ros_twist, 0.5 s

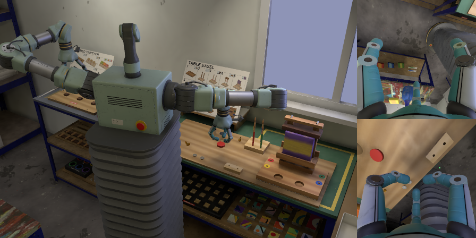R 319 -310 149, 0 0 -100, -99 12 0, 30, tips 0 -23 133, 19 12 132, -20 11 132. L 243 460 441, 0 0 -100, 48 -88 0, 142, tips 0 82 147, 71 -41 147, -71 -41 147. Base. Camera -1136 -600 1131, 81 29 -50, 32 -95 -3

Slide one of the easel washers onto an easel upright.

right_twist: {linear: {x: -0.005, y: 0.129, z: -0.124}, angular: {x: -0.01, y: 0.01, z: 0.03}}
right_gripper: {position: 0.030}
right_thumb: {thumb_x: 0.000, thumb_y: 0.000, thumb_z: 0.000}
right_index: {index_x: 0.000, index_y: 0.000, index_z: 0.000}
right_middle: {middle_x: 0.000, middle_y: 0.000, middle_z: 0.000}
left_twist: {linear: {x: 0.000, y: 0.001, z: 0.000}, angular: {x: 0.00, y: 0.00, z: 0.00}}
left_gripper: {position: 0.142}
left_thumb: {thumb_x: 0.000, thumb_y: 0.000, thumb_z: 0.000}
left_index: {index_x: 0.000, index_y: 0.000, index_z: 0.000}
left_middle: {middle_x: 0.000, middle_y: 0.000, middle_z: 0.000}
cmd_vel: {linear: {x: 0.000, y: 0.000}, angular: {z: 0.000}}
